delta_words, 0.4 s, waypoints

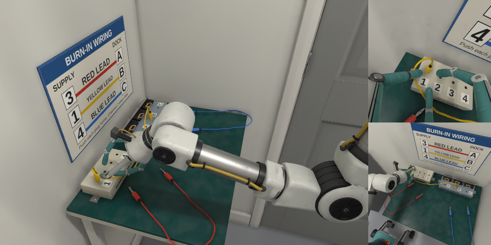R -219 570 528, -68 71 18, 35 10 93, 34, tips 0 -22 200, 19 11 199, -23 12 200. Base. Camera 669, 0 60 80, 100 0 0

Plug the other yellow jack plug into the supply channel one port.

R right 26 up 50 near 7 tipaway 0 close 3t500501500i500500500m504499499 B500500500
